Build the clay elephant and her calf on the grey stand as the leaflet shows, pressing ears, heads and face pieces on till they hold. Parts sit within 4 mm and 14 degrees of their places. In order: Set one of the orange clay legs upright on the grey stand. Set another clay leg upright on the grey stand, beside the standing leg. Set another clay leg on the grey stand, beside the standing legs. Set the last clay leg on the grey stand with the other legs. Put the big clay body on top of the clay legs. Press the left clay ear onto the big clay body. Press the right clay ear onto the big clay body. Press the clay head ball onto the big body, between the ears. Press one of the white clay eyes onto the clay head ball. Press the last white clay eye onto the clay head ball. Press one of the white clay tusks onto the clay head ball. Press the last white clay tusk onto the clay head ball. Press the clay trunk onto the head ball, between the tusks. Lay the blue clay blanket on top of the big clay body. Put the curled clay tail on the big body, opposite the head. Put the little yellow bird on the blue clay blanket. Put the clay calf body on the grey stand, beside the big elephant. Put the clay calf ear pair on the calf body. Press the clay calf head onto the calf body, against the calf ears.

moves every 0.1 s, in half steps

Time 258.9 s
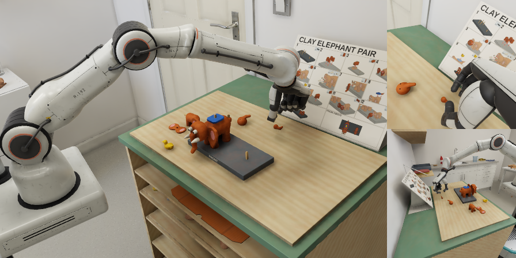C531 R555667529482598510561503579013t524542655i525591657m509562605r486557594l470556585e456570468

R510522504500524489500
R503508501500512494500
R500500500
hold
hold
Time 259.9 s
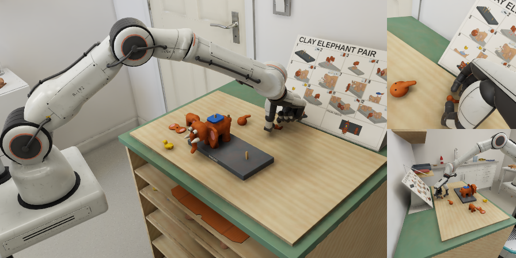C531 R554678532488599511568500574014t524542655i525591657m509562605r486557594l470556585e454568470

R498514501
hold
R499500498
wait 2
Rt500503500i500497500
R497500499501498502500t500505500i500495500
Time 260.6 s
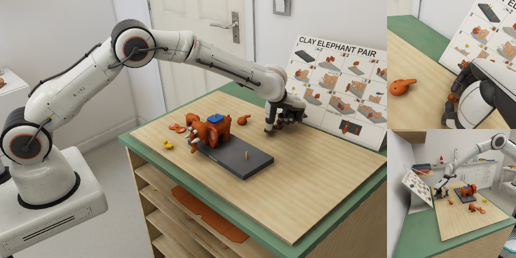C531 R554679532488599512567500574012t524543655i525590657m509562605r486557594l470556585e455570470

Ri500495500
R499498498t500504500i500495500
Ri501495500
Rt500502500i501494500
Rt500503500i501494500
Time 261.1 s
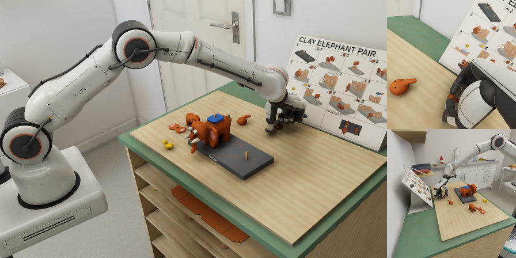C531 R554679532487598512567500574002t524548655i526582657m509562605r486557594l470556585e455570470

Rt500504500i500494500
Ri500494499
Rt500503497i500496497m500500499r500500499l501500499
Rt501507495i502493495m500500496r500500496l501500496
Rt501511494i502489493m500500495
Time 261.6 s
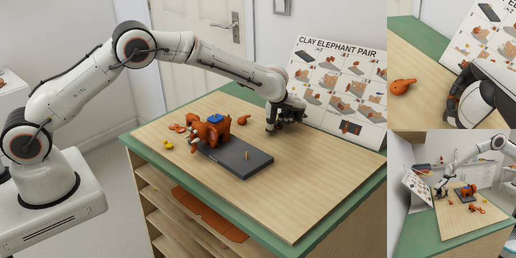C531 R554679532487598512567500574001t524549655i526580657m509562603r486557591l470556582e455570470

R497496499t502511495i502490494m500500495r500500496l501501496
R497482499t502512495i502489494m500500495r500500496l501501496
R497468499500494500500t502511495i502490495m500500496r500500496
R488456498500480500500t501510496i501491496m500500496r500501496l500501497
R476450495498464501500t501508497i501493497m500500496r500501496l500501497
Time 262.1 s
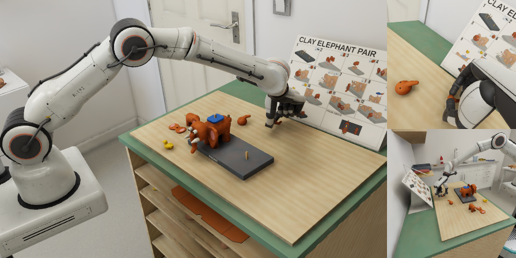C531 R552673532486599510559500581001t524549655i526579657m509562596r486557585l470557577e454569470

R457436489499448503500t501509496i501492496m500500496r500501496l500501497
R438428484500440504500t502510496i502491495m500500496r500501496l500501497
R423426480500436504500t502511495i502490494m500501496l500501497
R411426478500432504500t502512495i502489494r499502498l500501498
R404434476498430505500m500502498r499502498
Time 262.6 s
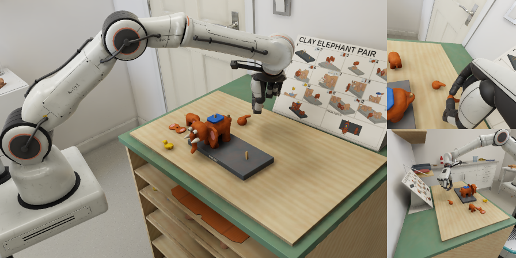C531 R533654526484599500505501600001t524549655i526579657m509563590r486559581l469559573e451563467

R400442478499430507500l500501499
R407458479497434508500r500502499
R422474482497440508500
R443496488497450508500
R465512493497462508500
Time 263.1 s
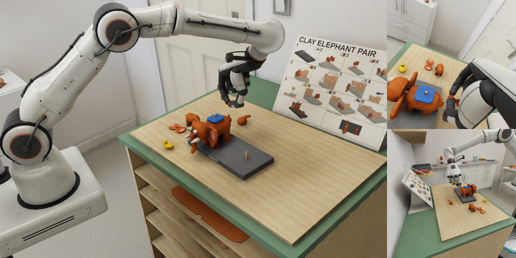C531 R513647521486599491453502588002t524549655i526579657m509564589r486561579l469560572e447559470

R481524495497476508500
R492524497
R497516497
R497504499499498503500
hold
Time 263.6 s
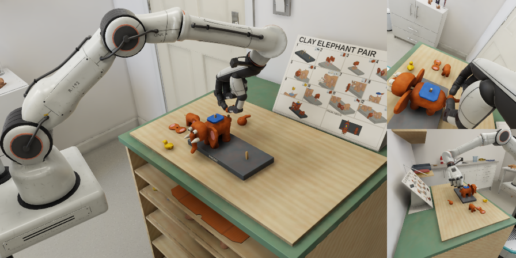C531 R512651521484598488446501584002t524549655i526579657m509564589r486561579l469560572e450563472

hold
hold
R499502498499500498500
R499506498500500496500
R499510498
R499510498
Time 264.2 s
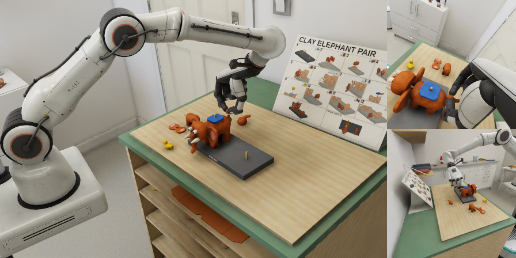C531 R512653521485598488446502584002t524549655i526579657m509564589r486561579l469560572e449562472

R499510498
R497510499
R497508499
R497510499
R499510498
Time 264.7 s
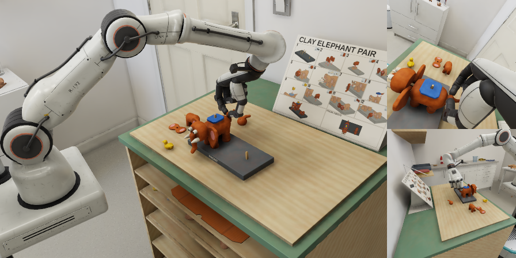C531 R512656521485598488446502584002t524549655i526579657m509564589r486561579l469560572e450563472

R499508498
R499504498
R497498499
hold
hold
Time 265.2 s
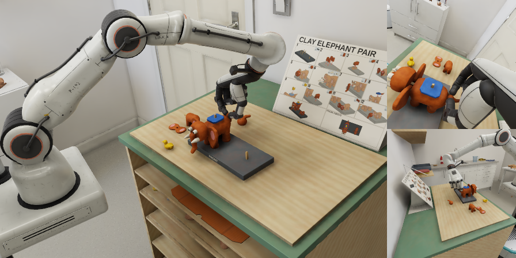C531 R512657521485598488446502584001t524549655i526579657m509564589r486561579l469560572e450563472

hold
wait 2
R499496498t500507497i501494497
R499494498t500501500i500499500
R500492500t500499500i500501500
R498488501t501498500i500502500
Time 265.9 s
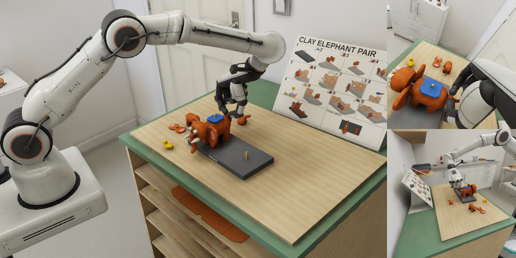C531 R512656521485598488446502584002t524548655i526580657m509564589r486561579l469560572e450563472

R497484499t500497500i499503500
R497482499t500496500i499506500m500499503r500499502l500499502
R499478498t500491500i499511499m500498509r500496505l501498505
R499472498t499487499i498515499m500497511r500497509l502495506
R499468498t499491499m500498510r500499505l501499506
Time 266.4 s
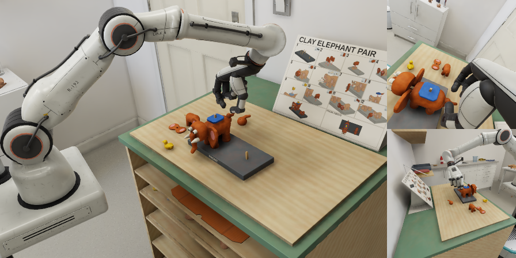C531 R512650521486598488446502584020t524537655i524594656m509561599r486558586l470556577e449562471

R497466499498500501500t499496500m500500507r500499503l500499503
R490474502490510506500m499501505r500500503l500500502
R483480505480522515500l500500502
R474484506471532520500r500500503l501500502
R467482509464538523500r500500503l501500502
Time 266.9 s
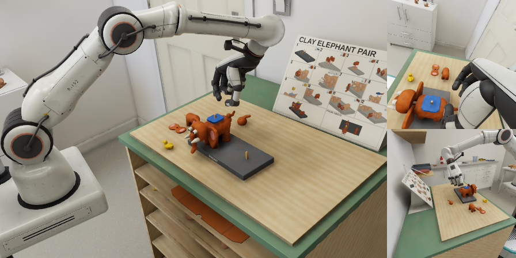C531 R507644521471593476462512592023t523535655i524598656m508562605r486557590l469556581e448561473

R460480512458544524500r500500503l500500502
R454480514455548522500r500500503l500500502
R450480514453552521500l500500502
R448484517454550519500
R447488517453552517500l501499501
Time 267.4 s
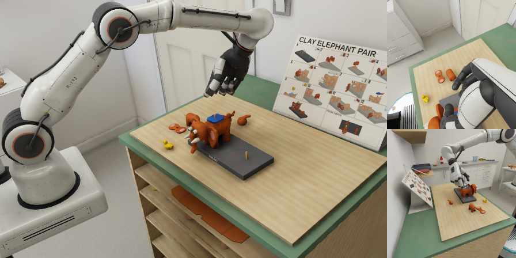C531 R493638525439569461499548588023t523535655i524598656m508562605r486557594l469556584e445559477

R445490520452552515500
R447494519451552513500
R445498520451552511500
R445502518451552507500
R445506518452550504500
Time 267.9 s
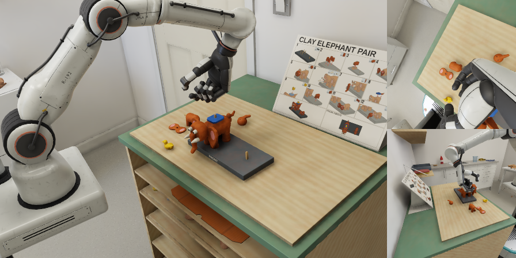C531 R477637530415545472528583548023t523535655i524598656m508562605r486557594l470555585e438554480

R447512517451552502500
R450516516451552501500
R450520514452552498500
R451522511450552494500
R453526506449552492500
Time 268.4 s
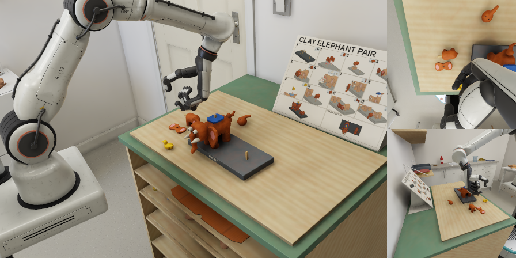C531 R463642536408539498539591489023t523535655i524598656m508562605r486557594l470555585e430548481

R457528505451552490500
R460532501452552487500
R462532496453550485500
R465532493452550483500
R469532489454550482500
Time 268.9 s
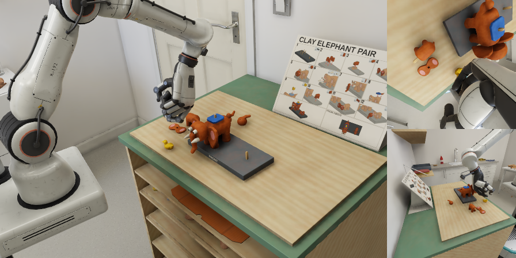C531 R453652536420556521530568433023t523535655i524598656m508562605r486557594l470555585e422543483

R474534485455550479500
R477532481453550476500
R482526477455550473500
R485520474458550472500
R490516470459548469500
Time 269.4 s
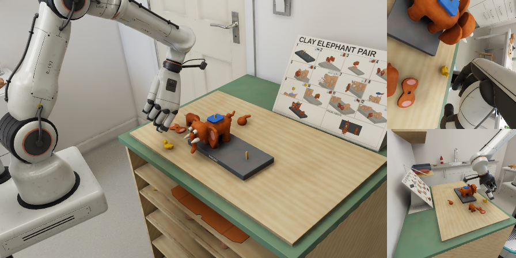C531 R450661531450583525501530405023t523535655i524598656m508562605r486557594l470555585e416541484

R495516465459550467500
R498516464460548466500
R503516464462546466500
R507514465467542466500
R509512468473536470500
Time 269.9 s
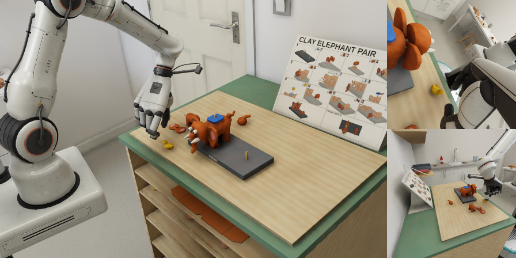C531 R453666521488599508464503407023t523535655i524598656m508562605r486557594l470555585e413540486

R509510475479528476500
R508508482486520482500
R504502488494510490500
hold
R499498498500500500500
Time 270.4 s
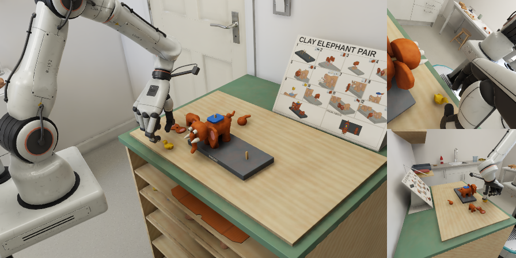C531 R455668517500600500453500412023t523535655i524598656m508562605r486557594l470555585e413541487

hold
R501502497
R510522494
R520542490498500501500
R516544491
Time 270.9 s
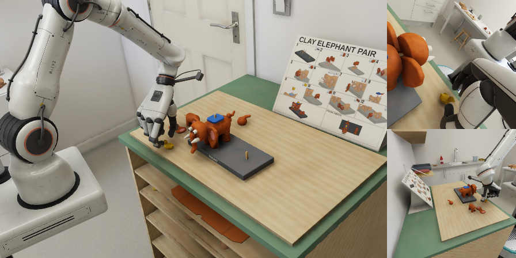C531 R458674516499600499453498412023t523535655i524598656m508562605r486557594l470555585e416543489

R506534493
R500524496
R501516497
hold
R499500498
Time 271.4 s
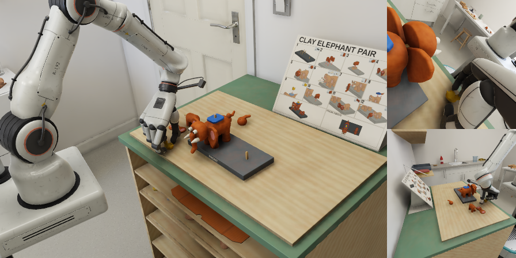C531 R458679516500600499453499412023t523535655i524598656m508562605r486557594l470555585e419546491

hold
hold
R499498498502500499500t501503500i501497500
R498498496t501505500i501495500
hold
Rt500503500i500495500
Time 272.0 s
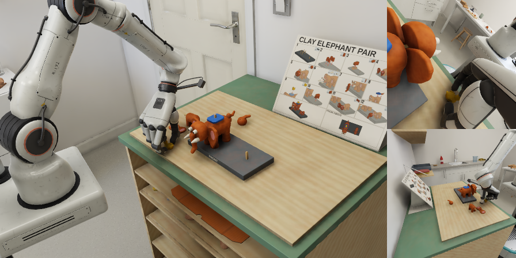C531 R458679516500600500453500412017t524539655i525594656m508562605r486557594l470555585e419546491

Ri500495500
Rt500502500i500495500
Rt500502500i500495500
Rt500503500i500495500
Rt500504500i501494500
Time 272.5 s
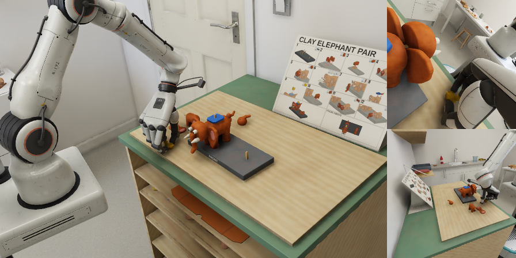C531 R458679516500600500453500412012t524542655i525589657m508562605r486557594l470555585e419546491

Rt500500499i500499499
Rt501503498i501496498m500500499r500500499l500500499
Rt501507496i501492495m501500496r500500496l500500497
R499496498t501511496i502489495l501501496
R499482498m500500495r500500496l501501496
